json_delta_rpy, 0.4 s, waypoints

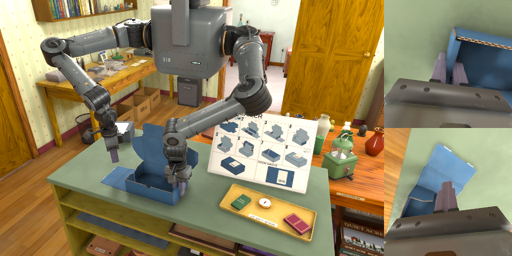R 364 -198 96, -2 5 -100, -75 -66 -2, 0. L 378 103 29, -3 2 -100, -2 -100 -2, 14. Base. Camera 1139 438 763, -82 -31 -47, -35 94 1

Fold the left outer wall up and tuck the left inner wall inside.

{"right": {"position": {"x": -4.1, "y": -57.1, "z": -33.6}, "rotation": {"roll": -1.5, "pitch": -0.9, "yaw": 32.3}}, "left": {"position": {"x": 0.2, "y": 0.0, "z": -4.0}, "rotation": {"roll": 1.3, "pitch": 0.1, "yaw": 0.0}, "grip": 0.09}}
